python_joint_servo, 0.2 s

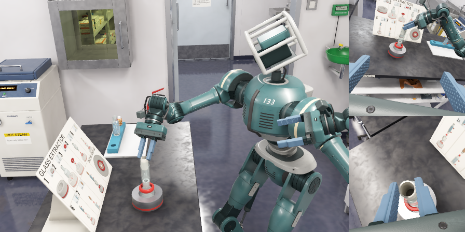R joints 69 20 -45 87 -125 80 11, 621 -51 210, 55 42 -72, 61 -79 0, 25. L joints 9 58 56 135 -62 87 7, 300 288 358, 63 -70 -33, -71 -69 12, 110. Torso joints 369. Base. Camera 1079 943 887, -46 -78 -43, -85 52 -3
right.servo_j([1.202, 0.356, -0.783, 1.520, -2.187, 1.403, 0.188])
right.gripper.move(0.025)
left.servo_j([0.160, 1.008, 0.976, 2.349, -1.088, 1.519, 0.122])
left.gripper.move(0.110)
torso.move(0.369)
base.move(0.000, 0.000, 0.000)

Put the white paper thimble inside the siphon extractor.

right.gripper.move(0.045)
